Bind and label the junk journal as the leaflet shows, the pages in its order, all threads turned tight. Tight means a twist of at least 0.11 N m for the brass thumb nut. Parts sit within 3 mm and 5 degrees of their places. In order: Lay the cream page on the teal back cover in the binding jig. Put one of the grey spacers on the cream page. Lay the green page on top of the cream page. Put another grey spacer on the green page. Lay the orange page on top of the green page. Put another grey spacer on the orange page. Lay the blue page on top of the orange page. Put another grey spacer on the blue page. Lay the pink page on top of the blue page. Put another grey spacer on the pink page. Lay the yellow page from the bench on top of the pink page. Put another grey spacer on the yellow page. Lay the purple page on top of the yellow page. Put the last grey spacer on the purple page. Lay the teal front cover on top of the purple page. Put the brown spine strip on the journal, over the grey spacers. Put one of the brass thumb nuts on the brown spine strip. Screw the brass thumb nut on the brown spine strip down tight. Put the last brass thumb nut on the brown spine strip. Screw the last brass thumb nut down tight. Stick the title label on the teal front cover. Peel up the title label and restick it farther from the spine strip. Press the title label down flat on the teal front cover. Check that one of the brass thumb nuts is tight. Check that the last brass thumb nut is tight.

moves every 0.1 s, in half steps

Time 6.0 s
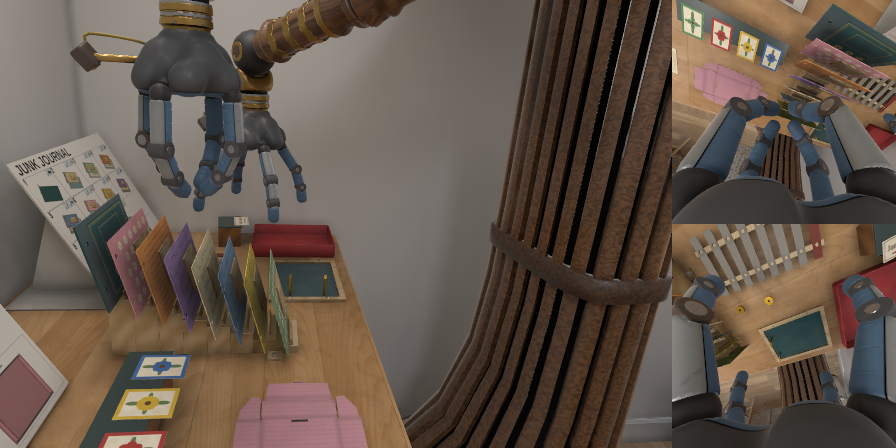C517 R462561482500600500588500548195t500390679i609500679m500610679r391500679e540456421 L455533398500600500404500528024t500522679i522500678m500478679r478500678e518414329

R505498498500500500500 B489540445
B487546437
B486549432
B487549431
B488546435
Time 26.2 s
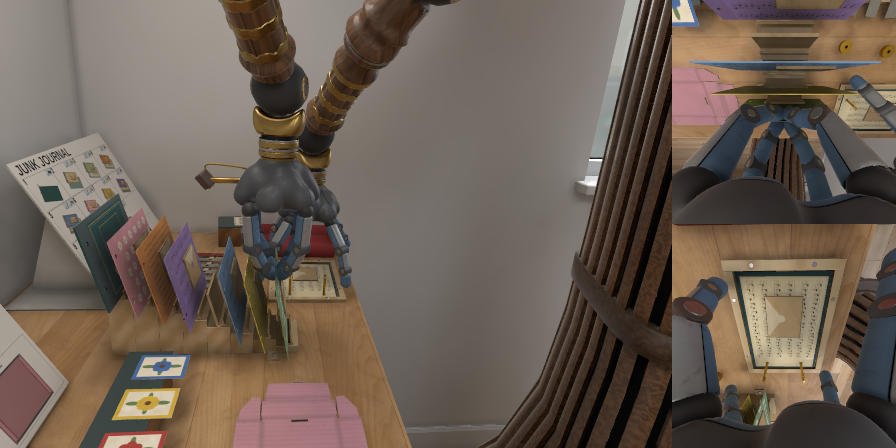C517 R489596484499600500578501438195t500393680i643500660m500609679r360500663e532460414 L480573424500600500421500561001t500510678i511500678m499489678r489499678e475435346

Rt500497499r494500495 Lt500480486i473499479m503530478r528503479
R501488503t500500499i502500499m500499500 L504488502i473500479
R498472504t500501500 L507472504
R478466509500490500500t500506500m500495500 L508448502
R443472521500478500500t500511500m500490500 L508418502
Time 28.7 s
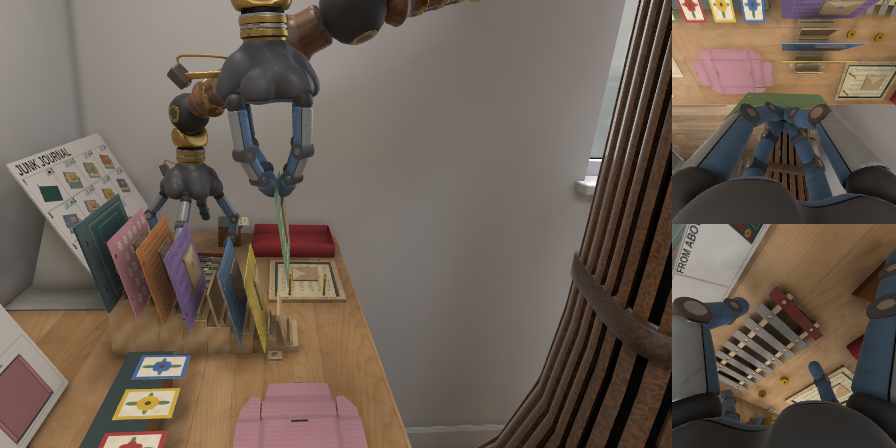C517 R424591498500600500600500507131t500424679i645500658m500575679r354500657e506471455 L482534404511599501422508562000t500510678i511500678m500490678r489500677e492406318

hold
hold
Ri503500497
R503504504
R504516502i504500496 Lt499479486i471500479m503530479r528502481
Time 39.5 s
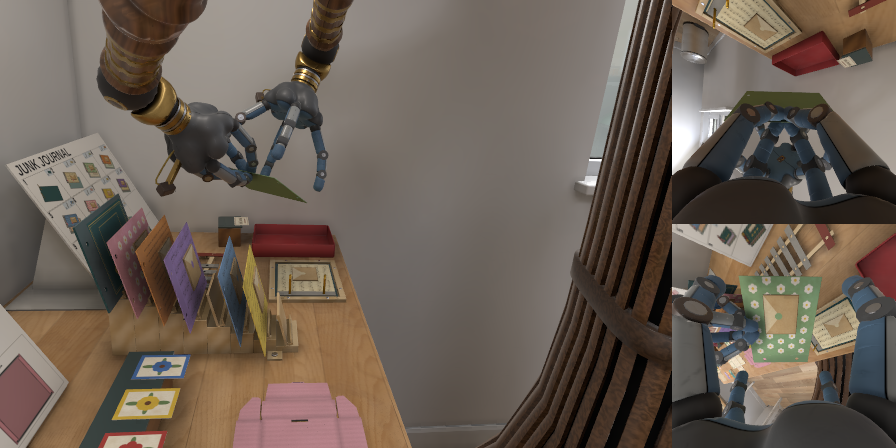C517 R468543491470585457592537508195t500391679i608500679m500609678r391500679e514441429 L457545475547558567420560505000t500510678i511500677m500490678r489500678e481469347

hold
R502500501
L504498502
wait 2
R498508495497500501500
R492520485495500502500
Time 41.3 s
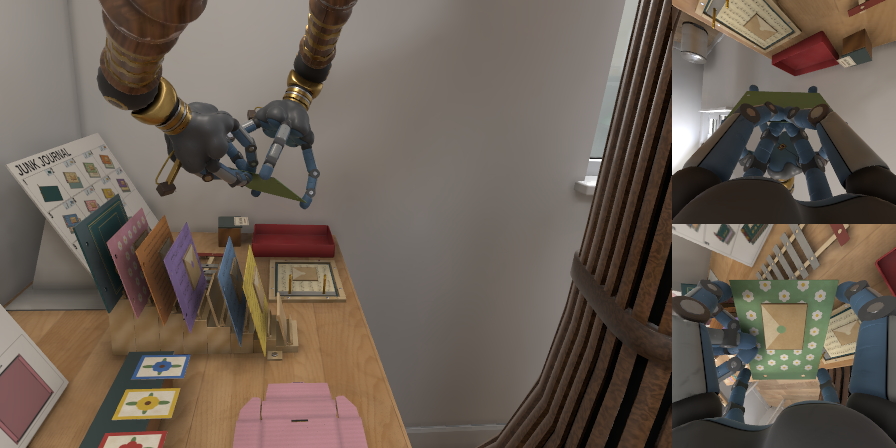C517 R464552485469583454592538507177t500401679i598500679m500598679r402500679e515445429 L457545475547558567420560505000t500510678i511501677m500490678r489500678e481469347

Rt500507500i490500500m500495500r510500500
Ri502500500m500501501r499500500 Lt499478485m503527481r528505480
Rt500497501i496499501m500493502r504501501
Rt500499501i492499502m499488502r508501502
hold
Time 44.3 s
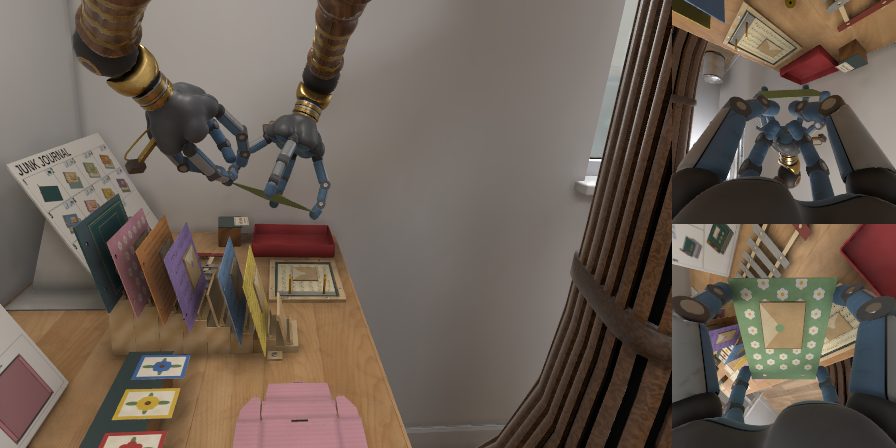C517 R471561489471589464595529493172t500401680i594499680m501593679r406498679e516448428 L452540462546568557414549511025t500523679i522500678m500478679r477500679e479459343

R531532491513528482500 L484492455486524524500
R531532491512530484500 L484492455484524523500
R530532493511530483500 L483494456484522523500
R529530492511528481500 L483496456484522523500
R529530492511528481500 L484496455486522524500
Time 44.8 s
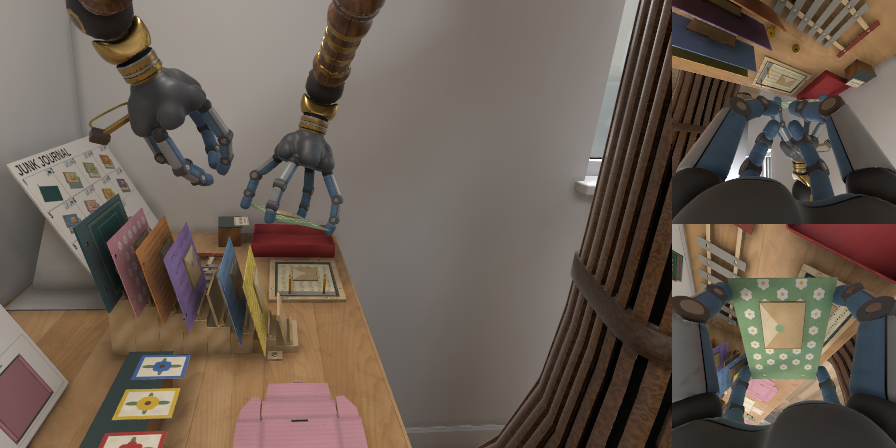C517 R479571487479596481594514469172t500401680i594499680m501593679r406498679e523446419 L446539448539585537408531525025t500523679i522500678m500478679r477500679e477445343

R529530490513528482500 L484492455486522524500
R529532490513528482500 L483494454483522525500
R529532490511528481500 L484494455483524525500
R528534493511528483500 L486494455486524524500
R526538493511526483500e513524491 L484496455486522524500
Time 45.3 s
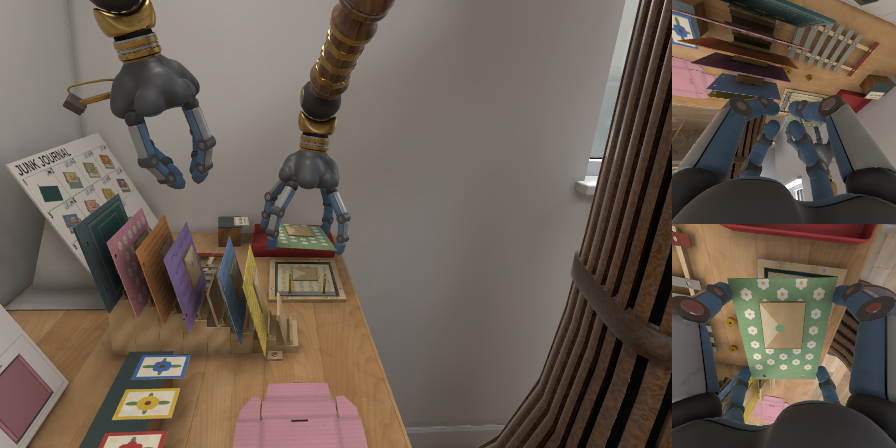C517 R486579485491599494585505447172t500401680i594499680m501593679r406498679e527445415 L441539435525595520410516540025t500523678i522500678m500478679r477500679e477432341

R520546496509520486500e518548491 L484494455484522523500
R512550497506512492500e512552499 L487494454484522523500
R507540499502506496500 L486494455486522524500
R503524499501502498500 L486498460487520522500
R503510504 L487510467489516517500
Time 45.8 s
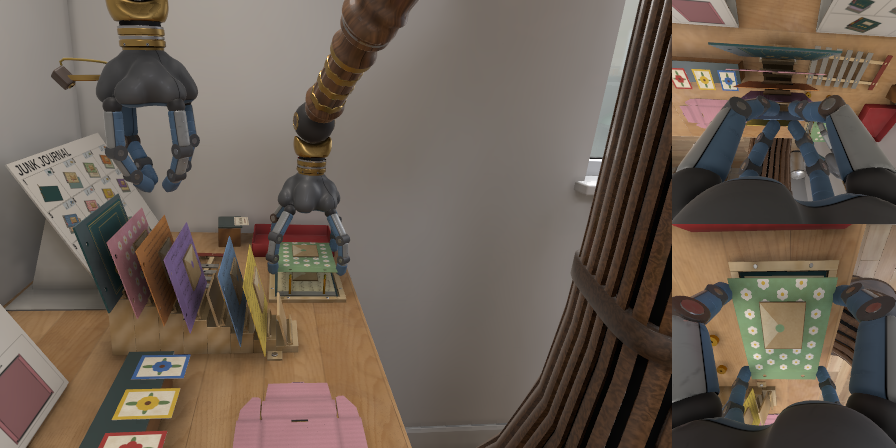C517 R489591485499600500578501438172t500401680i594499680m501593679r406498679e530454414 L435538421504600503419502558025t500523678i522500678m500478679r477500679e479420339

L489524477492510512500
L493524488495506506500
R500498500 L499518497498502504500
L502510501
hold
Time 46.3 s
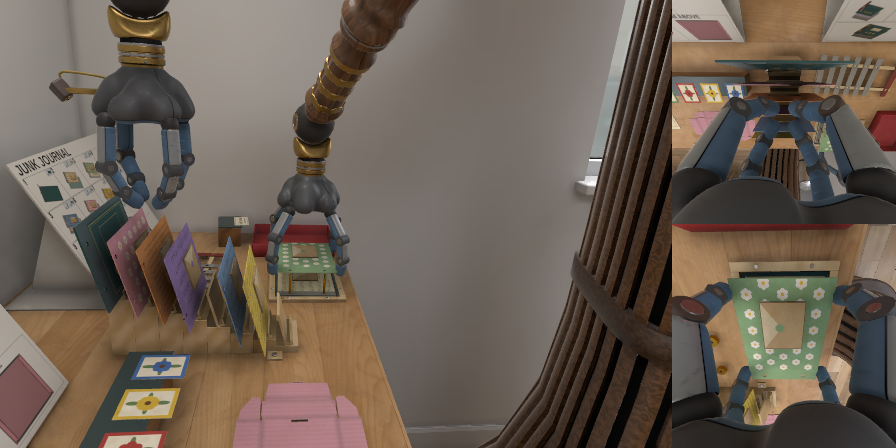C517 R489591485499600500578501438172t500401680i594499680m501593679r406498679e530454414 L433544418500600500421500561025t500523678i522500678m500478679r477500679e478421339

hold
hold
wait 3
R504504500t500502500i496497500r507504501 L503512504
R504508500 L503528504
R503510499 L504542502
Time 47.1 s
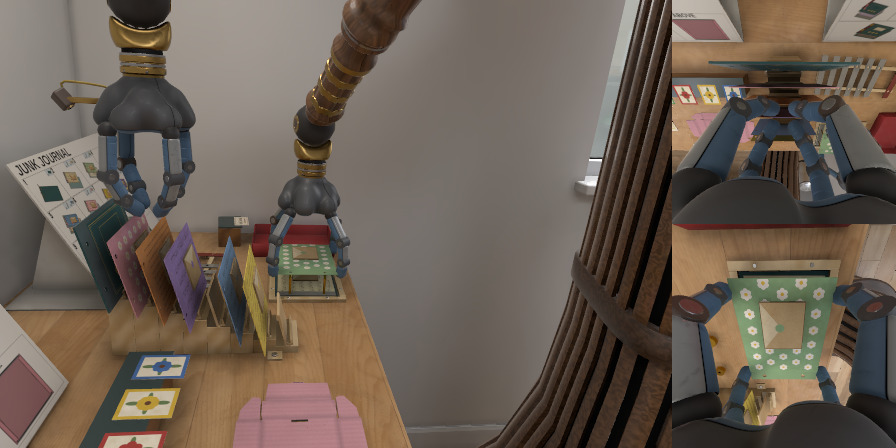C517 R489592484499600500578501438173t500401680i594499679m501593679r406498679e530455414 L433548418500600500421500561025t500523678i522500678m500478679r477500679e478424340

R502514501 L504548502500502500500t500498500i498500500m500503500r503500500
R504524502502500501500 L505542503t500496500i496500500m500505500r505500500
R504528502e513540500 L508530502t500496500i496500500m500506500
R504524502e519546498 L513518502t500496500i495500500m500506499r505500500
R504516502e513536500 L514512503t500496500i495500500m500506499r505500500
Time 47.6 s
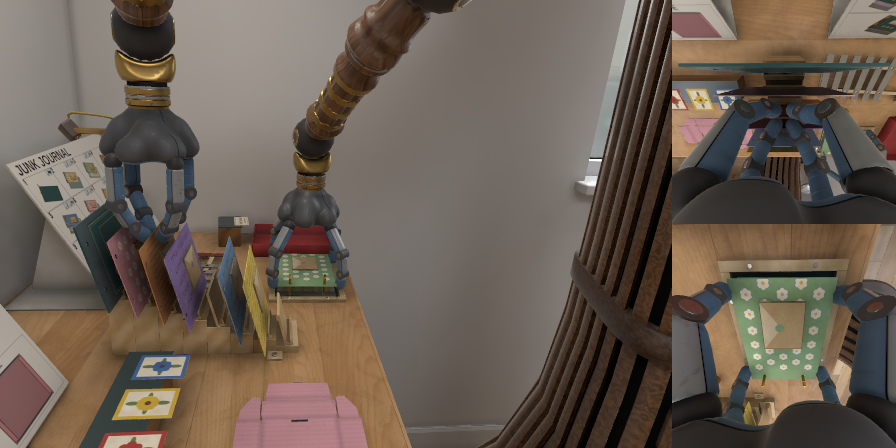C517 R489599484499600501578502438173t500401680i594499679m501593679r406498679e533463414 L435558419500600500421500562014t500518679i517500679m500484679r483500679e477430342

Re505520503 L510504503t500496500i495500500m500506500r505500500
Lt500496500i495500500m500505500r506500500
R502500501 Lt500496500i495500500m500501500r506500500
Lt500501500i500500499m500500499r506500499
Lt500496498i493500496m500508496r507500496
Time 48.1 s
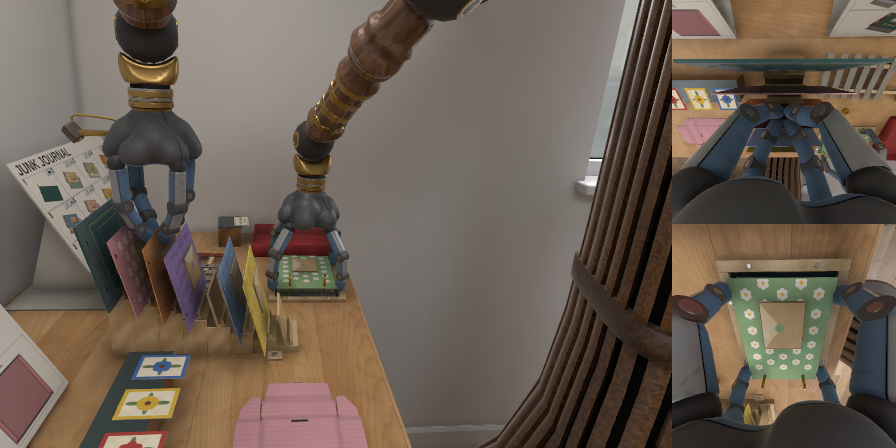C517 R489599484498600501578502438173t500401680i594499679m501593679r406498679e534465414 L435558419500600500421500562009t500515679i514500680m500487679r488500680e477430342

Lt500488493i481500489m500520489r518500488
Lt500480488i471499481m500530480r528500480
L502498501t500479486i469499478m500532477r531500477
R502498501 Li471498479
hold
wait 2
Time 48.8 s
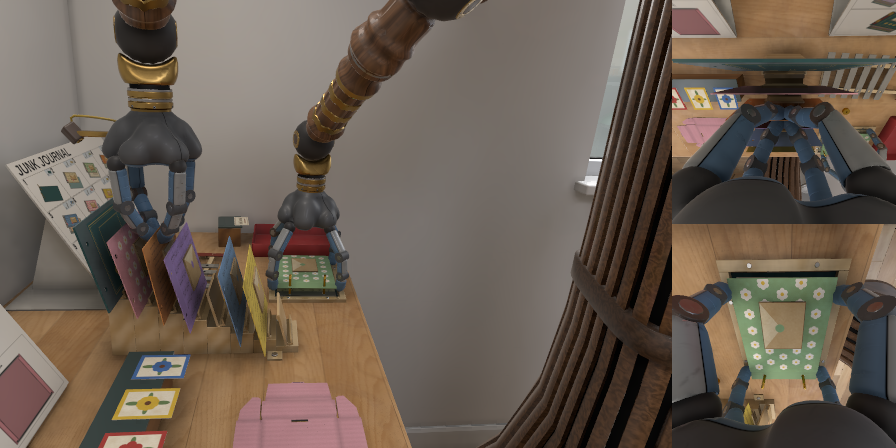C517 R489599484498600501578502438173t500401680i594499679m501593679r406498679e534465414 L435558419500600500421500561003t500512678i511501678m500490678r490500679e477431342

Ri500498501m496495501r503503501
Rt500498500i509499499m497501501r491503499
Rt500493500i530500493m498509501r468502491
Ri537501487m499514500r458502484
Rt500491499i536502483r461500480
Rt500496500i523501485m501507499
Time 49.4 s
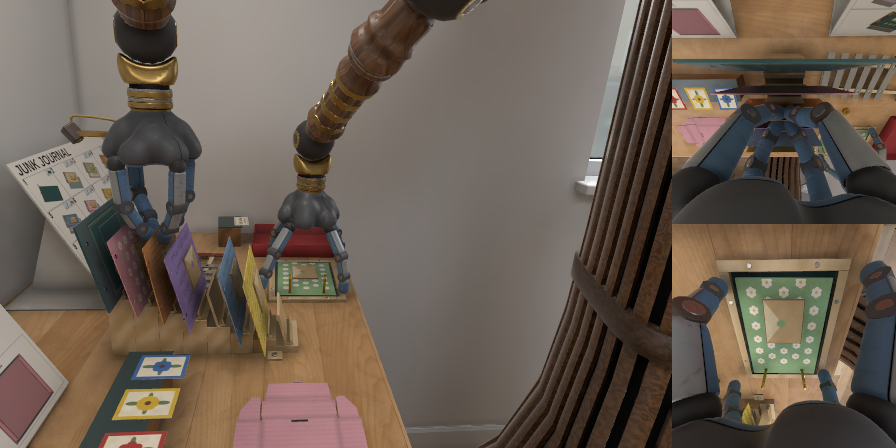C517 R489599484498600501578502438194t500393679i631500668m499607680r364500666e534465414 L435558419501600500421500561003t500512678i511501678m500490678r490500679e477431342

Rt500497499i514500489r490500492
Ri507500494
Lt500481487i473497480m501531477r530501477
R501490503r499500499 L504490502m502530477r529502477
R498474504500498500500t500501500i501500500 L507476504m501531477r530501477
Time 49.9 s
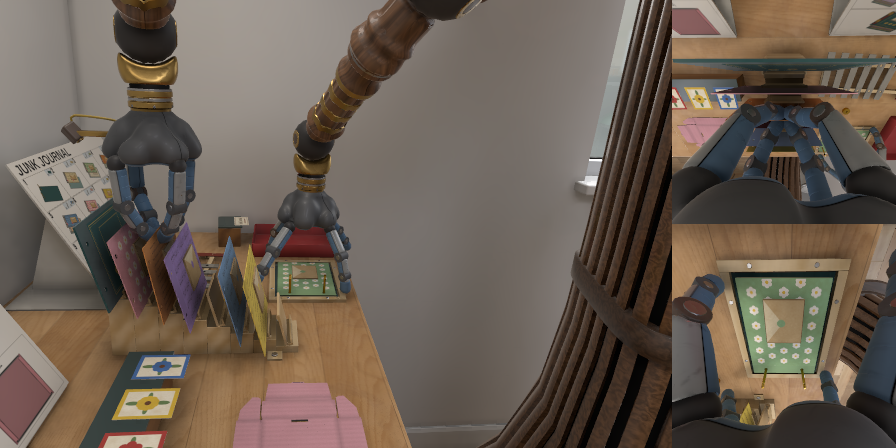C517 R489599484498600501578502438195t500390679i645500657m500609679r355500658e534464414 L435558419501600500421500561003t500512678i511501678m500490678r490500679e477430342

R479468512500492500500t500507500m500495500 L508450502
R445474526500482500500t500512500m500489500 L510422503
R417484533498472499500t500512500m500489500 L507406499
R402490528498468499500t500509500m500490499 L506400492499500497500
R396492518500466500500t500506500m500490499 L505412471501500494500
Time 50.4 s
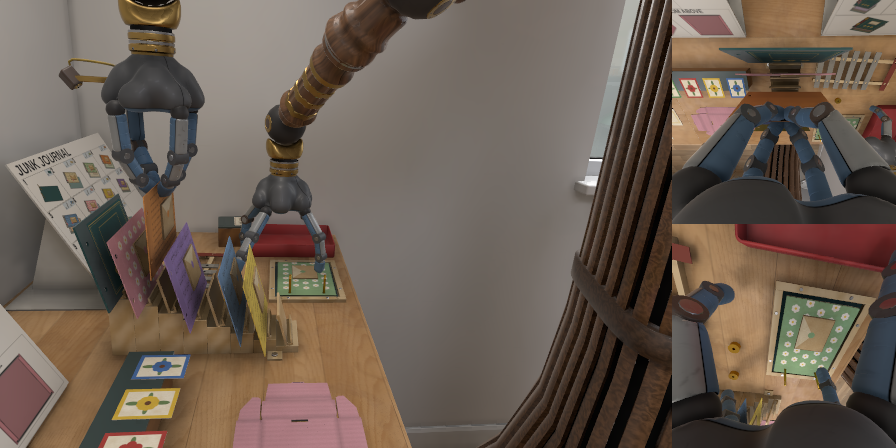C517 R472593490499600500589501454172t500404679i646500657m500596679r354500657e526464421 L437537418500600500421500561002t500511677i510501678m500490678r490500678e480416337

R397488505500464500500t500505500m500489500 L505436440501500489500
R397486497499464502500t500505500m500488500 L506460425502500487500
R395484496501464503500t500507500m500487500 L505476431502500487500
R396484498501466503500t500508500m500490500 L504488446500500491500
R400486500499466502500t500508500m500495500 L504492469499500493500i473497482m501532477r530500478
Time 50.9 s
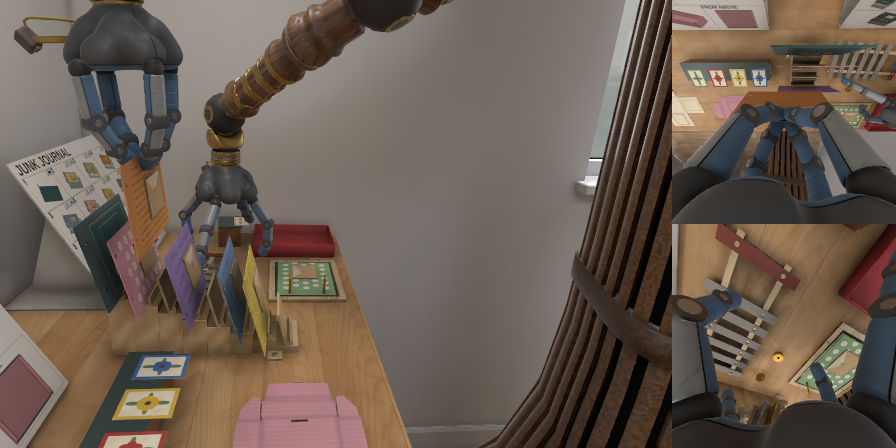C517 R442590490500600501599500487144t500414679i646500657m500578679r354500657e516468436 L437527401508600501421506562002t500511677i510501678m500490678r490500678e487411324

R411492501499468502500t500508500m500497500 L502494487
R427498500499474502500t500504500m500499500
R453506497498484504500t500499500i498500501m500493500r502500502 L504498500
R481514497498494504500t500499500i499500500m500499500r500500501
R498512499t500504500i501500499m500501500
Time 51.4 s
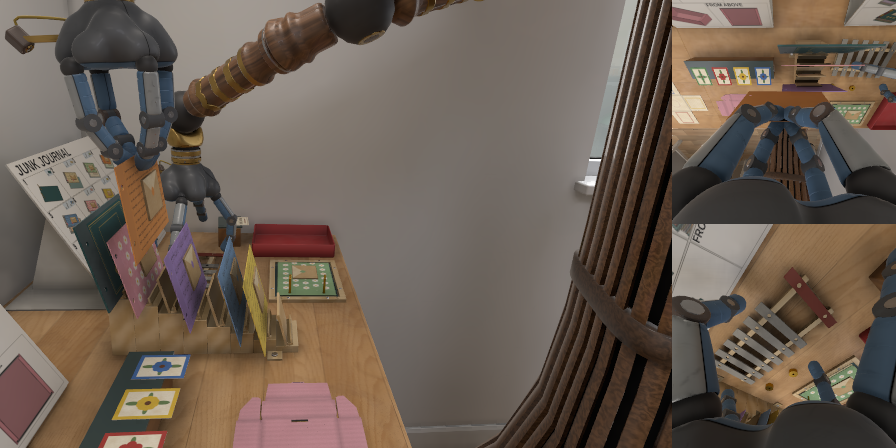C517 R425590489501600500600499508134t500420679i644500659m500573679r355500658e509471449 L437526399510599501422508562002t500511677i510501678m500490678r490500678e488411323

R502504501
hold
Rr498500498
hold
hold
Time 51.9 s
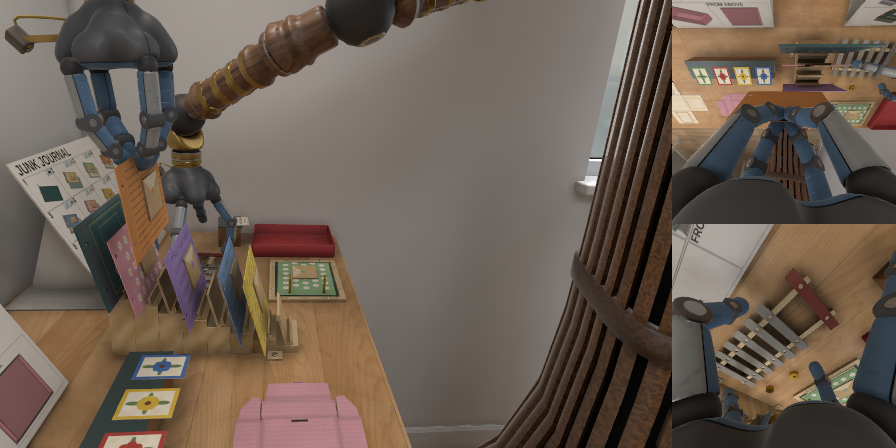C517 R425592489500600500600500508132t500424679i646500657m500576679r356500660e509472450 L437526399510599501422508562002t500511677i510501678m500490678r490500678e488411323

Rr497500497 Lt499482488i473496481m501532476
hold
hold
R504510502
R504522502
R505534503
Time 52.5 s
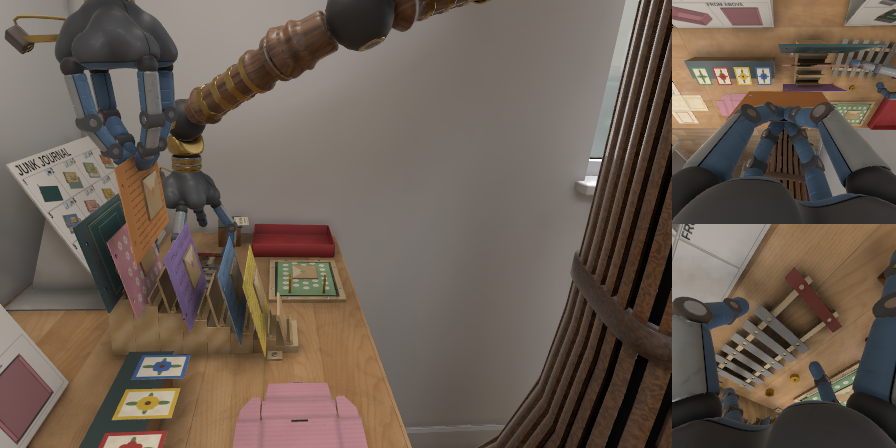C517 R425595489500600500600500507132t500424679i646500657m500576679r356500660e509473451 L437526399510599501422507562002t500511677i510501678m500490678r490500678e488411323

R504538502
R504528502
R504516502
hold
Lt499482488i474495482m501533475r530499478
